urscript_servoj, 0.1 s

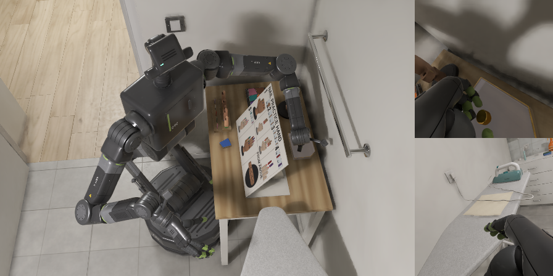R joints -1 47 14 137 -141 61 -93, 449 -283 293, 56 64 -52, 78 -62 8, 96, tips 15 -12 123, 21 106 124, 4 106 125, -13 107 122, -28 104 102. L joints 73 51 -100 88 61 -98 153, 424 405 18, -1 -1 -100, 34 -94 0, 22, tips 16 -20 106, 17 -71 107, 6 -43 74, -10 -40 66, -22 -39 59. Torso joints 286. Base. Camera 794 -599 1525, -40 41 -82, 76 65 -5
servoj([-0.0122, 0.8228, 0.2501, 2.3955, -2.4643, 1.0652, -1.6250]) # right
rq_move(0) # right
set_thumb([0.015, -0.012, 0.123]) # right
set_index([0.021, 0.106, 0.124]) # right
set_middle([0.004, 0.106, 0.125]) # right
set_ring([-0.013, 0.107, 0.122]) # right
set_little([-0.028, 0.104, 0.102]) # right
servoj([1.2735, 0.8943, -1.7454, 1.5413, 1.0609, -1.7077, 2.6767]) # left
rq_move(197) # left
set_thumb([0.016, -0.020, 0.106]) # left
set_index([0.017, -0.071, 0.107]) # left
set_middle([0.006, -0.043, 0.074]) # left
set_ring([-0.010, -0.040, 0.066]) # left
set_little([-0.022, -0.039, 0.059]) # left
set_torso([0.286])
set_base([0.000, 0.000, 0.0000])

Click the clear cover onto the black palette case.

servoj([1.2685, 0.8919, -1.7457, 1.5370, 1.0578, -1.7027, 2.6776]) # left
rq_move(199) # left
set_thumb([0.016, -0.022, 0.106]) # left
set_index([0.017, -0.069, 0.107]) # left
set_ring([-0.010, -0.041, 0.065]) # left
set_little([-0.021, -0.040, 0.059]) # left
set_base([0.000, 0.000, -0.0004])
